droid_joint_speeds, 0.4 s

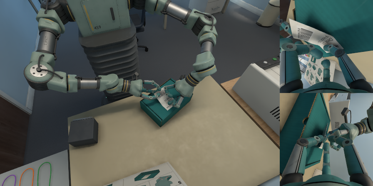R joints 79 16 -116 103 146 22 -45, 466 170 121, 26 90 -35, 60 13 79, 14, tips 0 -17 147, 12 8 146, -12 7 146. L joints 63 51 -73 87 126 -76 -38, 528 217 87, 5 -58 -81, -6 81 -58, 10, tips 0 -1 146, 16 -9 108, -17 -9 109. Torso joints 371. Base. Camera 859 8 704, -58 10 -81, 27 96 -7

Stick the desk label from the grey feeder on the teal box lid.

[0.07, 0.12, -0.07, 0.23, -0.02, 0.13, -0.05, 0.87, 0.000, -0.003, 0.000, 0.003, 0.000, 0.000, -0.002, 0.001, 0.000, 0.00, 0.01, 0.00, 0.02, -0.01, 0.01, 0.01, 0.89, 0.000, 0.002, 0.000, 0.000, 0.000, 0.000, 0.000, 0.000, 0.000, 0.000, 0.000, 0.000, 0.000]
